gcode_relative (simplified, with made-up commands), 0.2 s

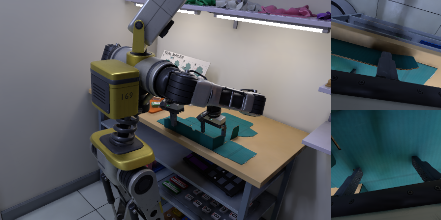R 458 -48 16, 18 2 -98, -13 99 0, 109. L 316 91 55, 12 -11 -99, -11 99 -12, 0. Base. Camera -516 -812 660, 59 70 -40, 78 -62 8

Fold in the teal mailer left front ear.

T1 G91 G1 X0.0 Y0.0 Z0.0 A0.0 B0.0 C0.0 S109.8
T2 G91 G1 X2.6 Y21.7 Z-12.2
